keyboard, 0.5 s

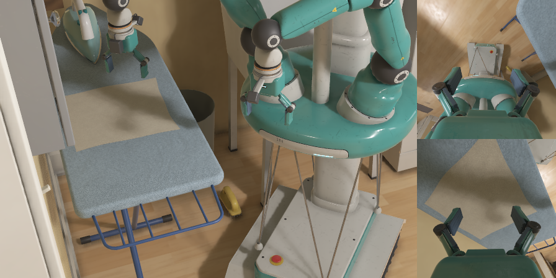R -287 1018 1659, 0 100 0, 93 0 -36, 96. L 88 1004 1393, 0 100 0, -89 0 46, 96. Camera 1996, -4 60 80, 100 6 0

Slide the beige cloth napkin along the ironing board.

R> a9 f13 s37 q18
